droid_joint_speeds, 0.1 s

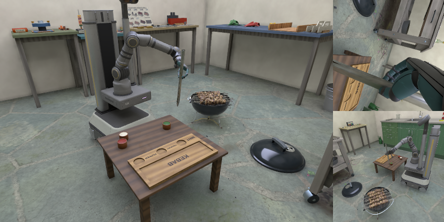R joints -11 22 48 100 -80 77 43, 459 218 610, 28 -75 -60, 92 38 -5, 12, tips 12 26 104, 17 50 105, 4 51 105. Torso joints 84. Base. Camera 1366 -763 1019, -66 61 -44, 68 73 -1

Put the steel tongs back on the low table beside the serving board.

[0.72, 0.19, -0.10, -0.45, 0.83, -0.49, -0.50, 1.00, 0.000, 0.000, 0.000, 0.000, 0.000, 0.000, 0.000, 0.000, 0.000, 0.000, 0.000, 0.000, 0.00]
